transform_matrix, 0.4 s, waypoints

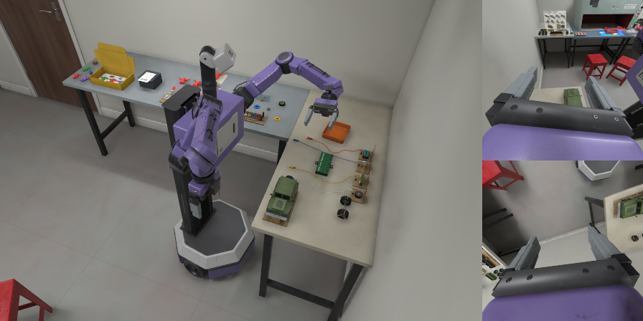R 354 -476 1262, 0 0 -100, 0 100 0, 94. L 503 133 1213, 7 -96 -29, -99 -2 -17, 94. Base. Camera 785 -1007 2134, -35 61 -71, 87 50 0
right matrix: -1.000 0.000 0.000 0.354 0.000 1.000 0.000 -0.476 0.000 0.000 -1.000 1.262; gripper: 0.094
left matrix: -0.158 -0.985 0.068 0.503 -0.296 -0.018 -0.955 0.133 0.942 -0.171 -0.288 1.213; gripper: 0.094
base: 0.000 0.000 0.000

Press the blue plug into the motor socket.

right matrix: -1.000 0.000 0.000 0.354 0.000 1.000 0.001 -0.476 0.000 0.001 -1.000 1.262
left matrix: -0.555 -0.778 -0.296 0.477 -0.480 0.590 -0.649 0.231 0.680 -0.218 -0.700 0.963
base: 0.000 0.000 0.001
